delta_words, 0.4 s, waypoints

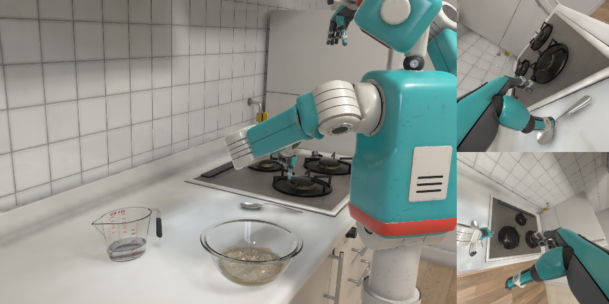R 261 19 1117, 0 100 0, -24 0 97, 63, tips 10 -8 81, 14 69 82, 3 70 83, -8 70 80, -19 69 68. L 185 379 1213, 3 99 17, -15 17 -97, 47, tips 10 -3 82, 16 -59 83, 4 -60 82, -7 -27 43, -14 -26 39. Camera 504, 1 26 97, 100 -3 0

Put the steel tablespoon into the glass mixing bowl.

R right 0 tipaway 0 L right 10 down 46 away 5 cw 1 close 12t500494500i499506500m500506500r500501500l499500499
